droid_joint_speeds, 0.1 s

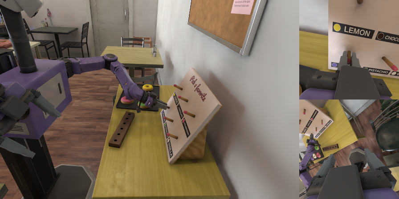R joints 152 94 83 112 0 -149 111, 337 -394 372, 36 32 -88, -20 -89 -40, 94. L joints 90 45 76 105 -141 -74 113, 668 181 109, 91 9 -41, 10 -100 0, 15. Torso joints 622. Camera 594 -702 658, -2 87 -50, 100 5 5

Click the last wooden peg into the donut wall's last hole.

[0.01, 0.03, 0.02, 0.02, 0.05, -0.05, 0.04, 0.00, 0.01, 0.01, 0.00, 0.04, 0.00, -0.03, 0.02, 0.64, 0.001]
